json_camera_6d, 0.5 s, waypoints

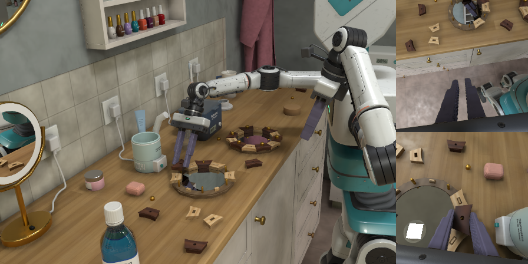R -59 106 1442, -23 97 -8, -85 -16 50, 33. L 287 3 1095, -24 82 52, 48 -37 80, 14. Base. Camera 715, -5 -92 -39
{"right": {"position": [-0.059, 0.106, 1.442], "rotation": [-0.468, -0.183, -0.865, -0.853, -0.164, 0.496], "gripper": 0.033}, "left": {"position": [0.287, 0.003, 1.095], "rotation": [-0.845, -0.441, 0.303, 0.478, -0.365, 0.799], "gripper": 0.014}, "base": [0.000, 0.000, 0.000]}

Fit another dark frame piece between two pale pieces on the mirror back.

{"right": {"position": [-0.058, 0.126, 1.450], "rotation": [-0.468, -0.183, -0.865, -0.852, -0.166, 0.496], "gripper": 0.025}, "left": {"position": [0.287, 0.002, 1.095], "rotation": [-0.844, -0.441, 0.303, 0.478, -0.365, 0.799], "gripper": 0.014}, "base": [0.000, 0.000, 0.000]}
